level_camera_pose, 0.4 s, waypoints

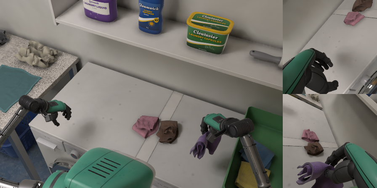R 265 953 687, -5 99 10, -44 -11 89, 6, tips 13 35 124, 21 56 126, 4 56 126, -12 49 122, -28 50 109. L -362 1060 838, 1 100 1, -70 1 -72, 38, tips 15 -20 125, 21 -73 125, 4 -73 125, -13 -73 122, -27 -75 110. Base. Camera 2066, 0 72 69, 100 0 0
R566738422495599510456489589006t500500500i500500500m500500500r500500500l500500500 L410765460501600501430501428038t500500500i500500500m500500500r500500500l500500500 B500500500

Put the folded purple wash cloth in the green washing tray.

R600736418500599511503489599000t504519493i499489496m500493497r500499500 Lt500501500
